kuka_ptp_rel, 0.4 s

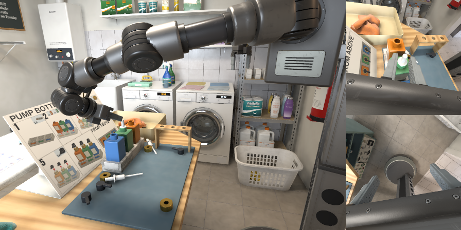R joints 135 54 -128 139 -71 16 -166, 370 -349 332, -1 0 -100, -42 -91 1, 110. L joints 80 36 -120 29 -48 85 17, 613 386 191, 0 -86 -51, -100 -2 3, 24. Torso joints 876. Base. Camera -2 883 453, 54 -78 -32, -82 -57 -1

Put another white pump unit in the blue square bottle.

R: PTP_REL {A1 0.00, A2 -0.24, A3 0.07, A4 -0.14, A5 0.04, A6 0.16, A7 0.08}
L: PTP_REL {A1 -0.44, A2 6.95, A3 26.91, A4 24.40, A5 -14.36, A6 -43.11, A7 17.84}
L: GRIP(17.4)
